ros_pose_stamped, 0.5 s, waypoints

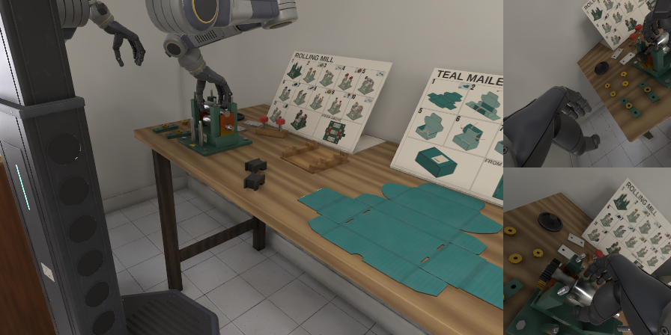R 429 53 124, 1 1 -100, 97 -24 1, 55, tips 15 12 124, 21 81 125, 4 82 126, -13 81 122, -27 84 109. L 372 376 243, 0 0 -100, -94 34 0, 44, tips 15 -17 124, 21 -76 126, 4 -76 125, -13 -77 122, -28 -79 109. Base. Camera -405 -717 411, 74 54 -41, 59 -81 0
right_pose: {position: {x: 0.4295, y: 0.0530, z: 0.1244}, orientation: {x: -0.787, y: -0.617, z: -0.007, w: 0.000}}
right_gripper: {position: 0.0547}
right_thumb: {thumb_x: 0.0151, thumb_y: 0.0118, thumb_z: 0.1245}
right_index: {index_x: 0.0212, index_y: 0.0814, index_z: 0.1254}
right_middle: {middle_x: 0.0043, middle_y: 0.0816, middle_z: 0.1255}
right_ring: {ring_x: -0.0127, ring_y: 0.0815, ring_z: 0.1216}
right_little: {little_x: -0.0271, little_y: 0.0837, little_z: 0.1088}
left_pose: {position: {x: 0.3718, y: 0.3763, z: 0.2425}, orientation: {x: -0.575, y: 0.818, z: 0.001, w: 0.000}}
left_gripper: {position: 0.0436}
left_thumb: {thumb_x: 0.0148, thumb_y: -0.0173, thumb_z: 0.1243}
left_index: {index_x: 0.0214, index_y: -0.0759, index_z: 0.1258}
left_middle: {middle_x: 0.0038, middle_y: -0.0759, middle_z: 0.1252}
left_ring: {ring_x: -0.0130, ring_y: -0.0769, ring_z: 0.1221}
left_little: {little_x: -0.0277, little_y: -0.0787, little_z: 0.1095}
base: {forward: 0.0000, left: 0.0000, turn_left: 0.000}

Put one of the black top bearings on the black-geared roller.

right_pose: {position: {x: 0.4292, y: 0.0534, z: 0.1784}, orientation: {x: -0.787, y: -0.617, z: -0.007, w: 0.000}}
right_gripper: {position: 0.0548}
right_thumb: {thumb_x: 0.0152, thumb_y: 0.0120, thumb_z: 0.1245}
right_index: {index_x: 0.0212, index_y: 0.0824, index_z: 0.1251}
right_middle: {middle_x: 0.0044, middle_y: 0.0817, middle_z: 0.1255}
right_ring: {ring_x: -0.0126, ring_y: 0.0815, ring_z: 0.1216}
right_little: {little_x: -0.0272, little_y: 0.0838, little_z: 0.1088}
left_pose: {position: {x: 0.3716, y: 0.3762, z: 0.2428}, orientation: {x: -0.575, y: 0.818, z: 0.001, w: 0.000}}
left_gripper: {position: 0.0439}
left_thumb: {thumb_x: 0.0146, thumb_y: -0.0171, thumb_z: 0.1243}
left_middle: {middle_x: 0.0038, middle_y: -0.0763, middle_z: 0.1252}
left_little: {little_x: -0.0277, little_y: -0.0789, little_z: 0.1095}
